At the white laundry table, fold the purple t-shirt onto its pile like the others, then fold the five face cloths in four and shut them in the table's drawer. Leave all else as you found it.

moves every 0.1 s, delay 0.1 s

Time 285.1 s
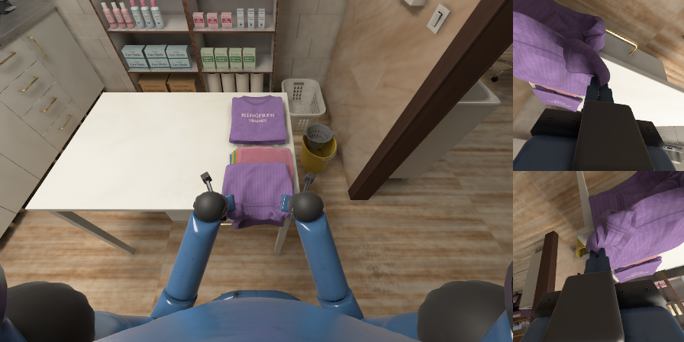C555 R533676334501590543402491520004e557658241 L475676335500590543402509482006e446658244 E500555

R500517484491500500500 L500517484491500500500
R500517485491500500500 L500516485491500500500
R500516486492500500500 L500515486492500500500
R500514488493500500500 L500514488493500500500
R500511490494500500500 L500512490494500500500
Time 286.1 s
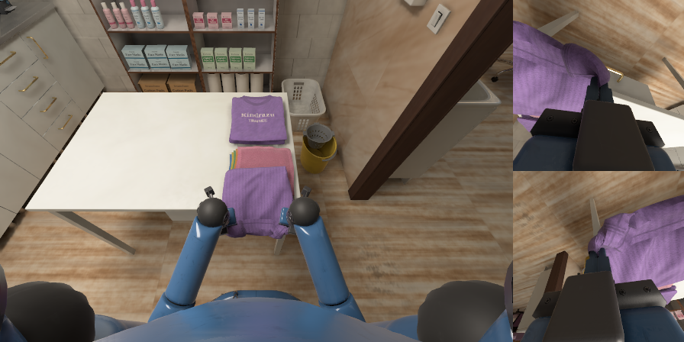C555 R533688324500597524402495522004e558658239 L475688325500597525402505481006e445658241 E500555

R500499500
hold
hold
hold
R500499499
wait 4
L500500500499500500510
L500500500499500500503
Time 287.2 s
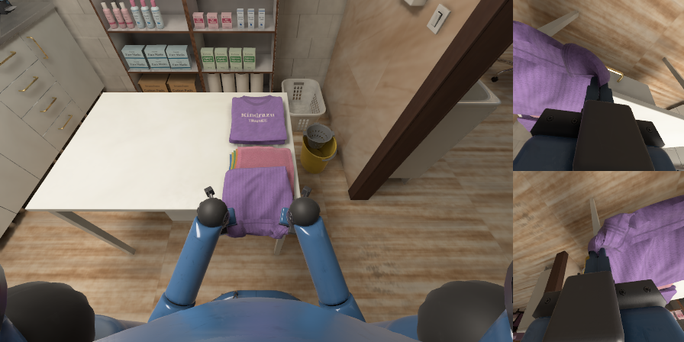C555 R533688324500597524402495522004e558658239 L475688325500597524402505481006e445658241 E500555

L500499500500500500519
hold
hold
hold
hold
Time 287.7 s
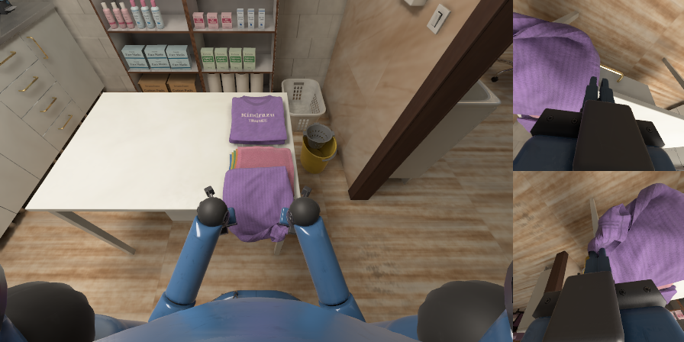C555 R533688324500597524402495522004e558658239 L475688325500597524402505481019e445658242 E500555

hold
L500500500500500500509
hold
hold
hold
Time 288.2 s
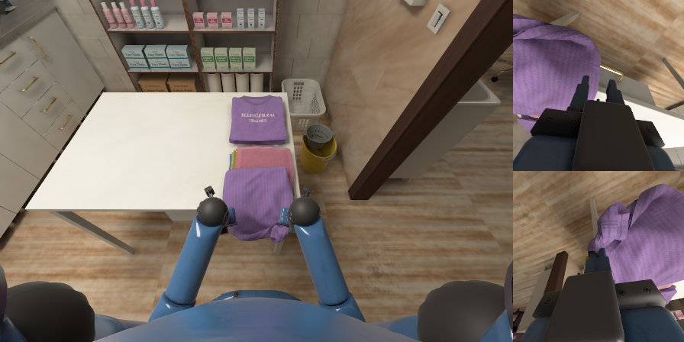C555 R533688324500597524402495522004e558658239 L475688325500597524402505481034e445658241 E500555

hold
L499499500
L498497500
L496495500501499500500
L493492500503498499503
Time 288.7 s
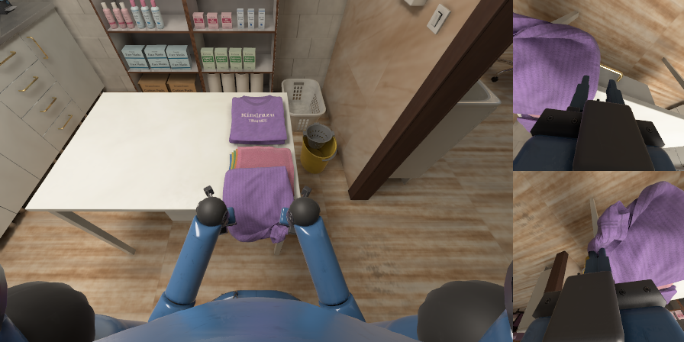C555 R533688324500597524402495522004e558658239 L474687325500597525402505480034e445658241 E500555

L490489501504497499500
L489486502504496499504
L489485502505495499500
L490487502505494498506
L492490503503494498500
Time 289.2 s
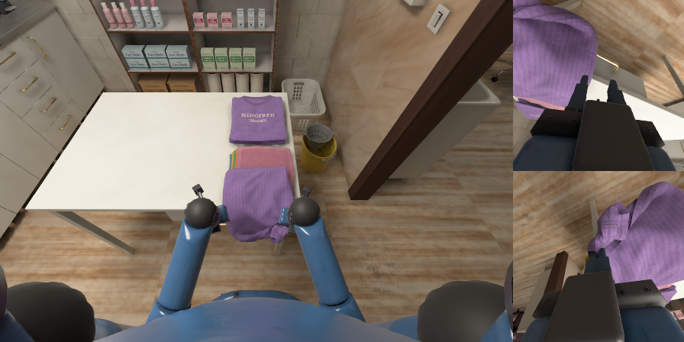C555 R533688324500597524402495522004e558658239 L468680326501594533404510473040e444657238 E500555

L495493504502494498500
L499496506501493498500
L502499508499492497505
L504500511499492497500
L505499515499490497500
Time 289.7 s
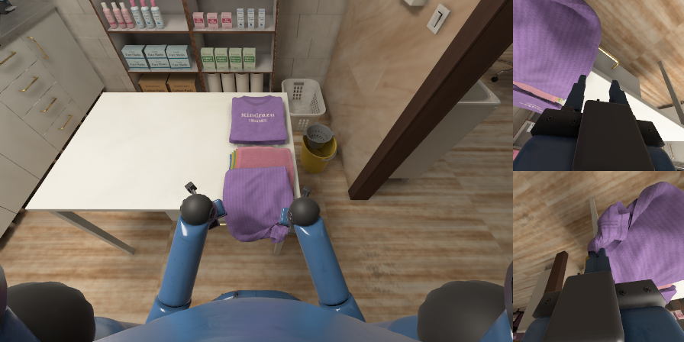C555 R533688324500597524402495522004e558658239 L468678330501594534410515460045e446658242 E500555

L506499517498489496500
L506498520498488496506
L507499522498487496500
L508499524498486495503
L509499526498486495500
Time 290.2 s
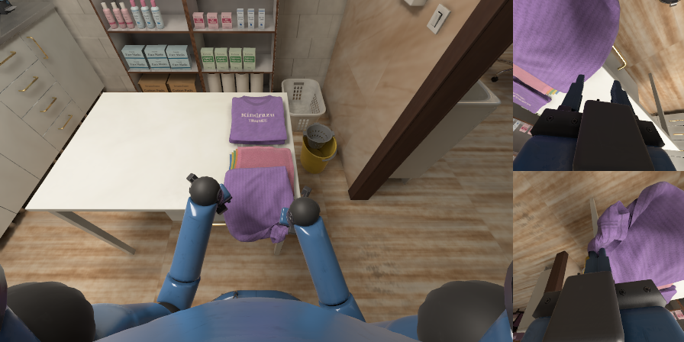C555 R533688324500597524402495522004e558658239 L472678341500595530423519439054e450658256 E500555

L509499527498486496504
L510499527497485496500
L510499528497485496503
L510499528497485496500
L510499528497485496503
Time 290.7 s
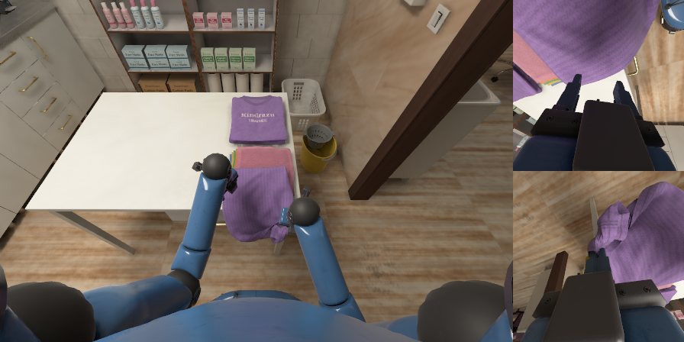C555 R533688324500597524402495522004e558658239 L477677356500597524445520419061e456654273 E500555

L510499528497485496500
L510499527497486497500
L510499525497486497500
L509499523497487497504
L508499522497488498500
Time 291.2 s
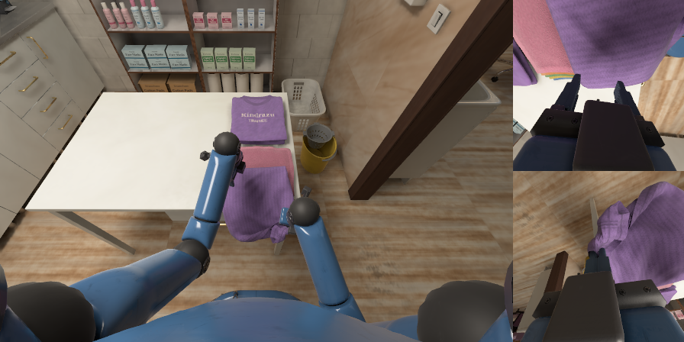C555 R533688324500597524402495522004e558658239 L483677371500598518470517406068e460647289 E500555

L507499520497489498500
L507499517497490498500
L506499514497492499500
L505499511497493499500
L503500508497494499503
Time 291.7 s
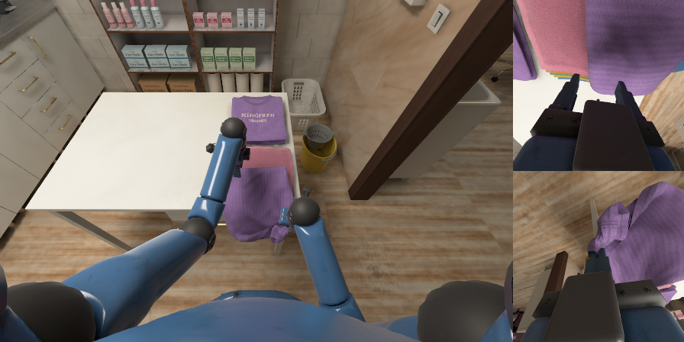C555 R533688324500597524402495522004e558658239 L487677380500599511488511401068e464640299 E500555

L502502506497495499500
L503505505496496500500
L503508504496497500500
L502510503496497500500
L501511503496497500500
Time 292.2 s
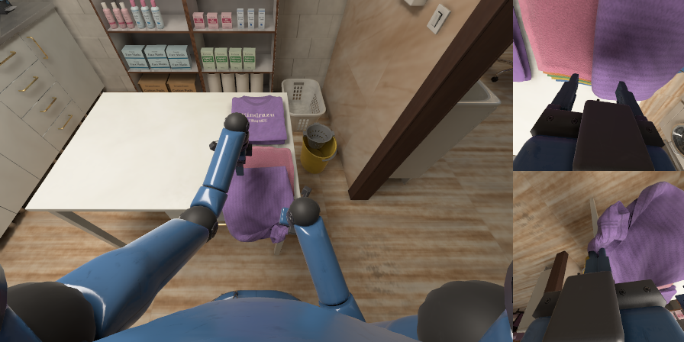C555 R533688324500597524402495522004e558658239 L488681382500600504496504400071e465636305 E500555

L501511503497498499500
L501511501498498499500
L501510500499499500500
L501509500
L500508500
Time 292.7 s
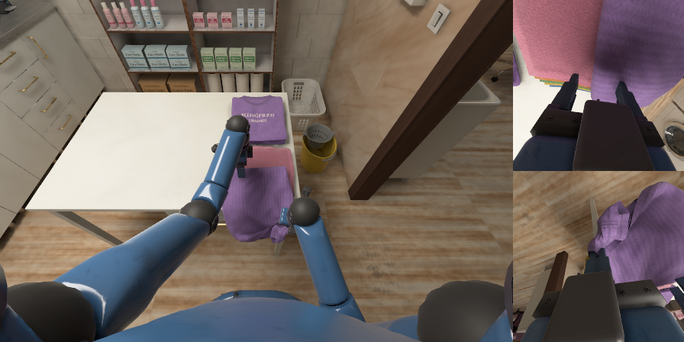C555 R533688324500597524402495522004e558658239 L489687383500600500499500400071e466634307 E500555

L500508500
L500507500
L500505500
L500503500
hold
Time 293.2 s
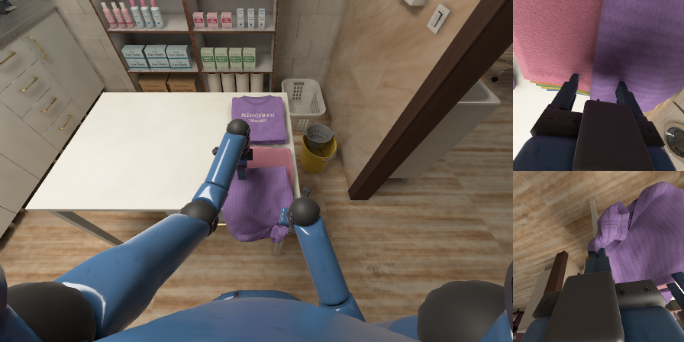C555 R533688324500597524402495522004e558657239 L489690383500600500498500400071e465634307 E500555

hold
L500497499
L500494499500500500505
L500493499
L500494499500500500508
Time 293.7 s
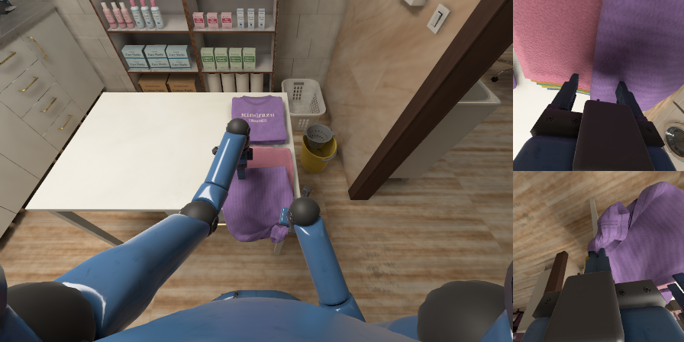C555 R533688324500597524402495522004e558658239 L489688383500600500498500400076e465634307 E500555

L500496497
L500499494500500500503
L500500492
L500500490
L500500491
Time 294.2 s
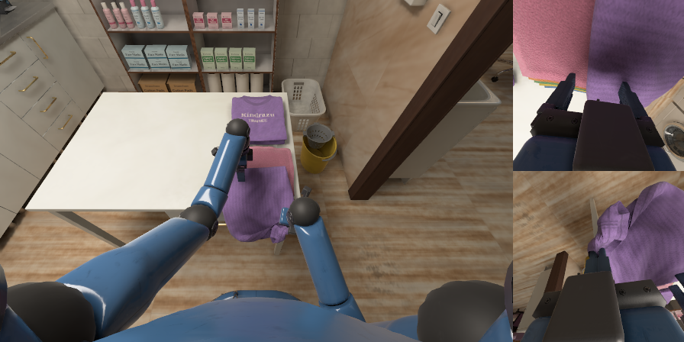C555 R533688324500597524402495522004e558658239 L489687380500600500499500400082e465637304 E500555

L500501493
L500501497
L500503499500500500503
L500505499500500500503
L500506499500500500503
